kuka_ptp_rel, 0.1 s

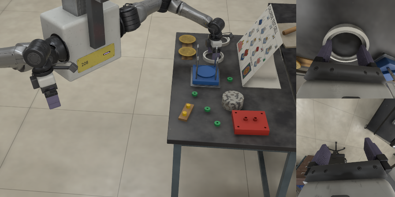R joints 5 108 22 127 -61 92 -26, 334 -382 1180, 13 6 -99, 92 -37 10, 94. L joints 110 116 -124 94 -100 75 38, 202 709 824, 0 0 -100, 82 -57 0, 70. Torso joints 292. Base. Camera 1418 -962 2088, -57 55 -61, 69 72 0

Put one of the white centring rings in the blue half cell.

L: GRIP(79.7)
